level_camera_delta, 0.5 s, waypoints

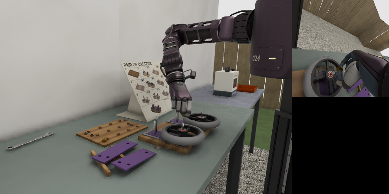R 125 202 637, 0 100 0, 17 0 -99, 5, tips 15 26 90, 16 49 91, 6 38 54, -9 35 48, -18 34 44. Base. Camera 307, 0 21 98, 100 -1 0

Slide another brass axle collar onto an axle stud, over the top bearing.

R499514500499500501495t500502499i500497499m500500500r500500500l500500500 B500500500
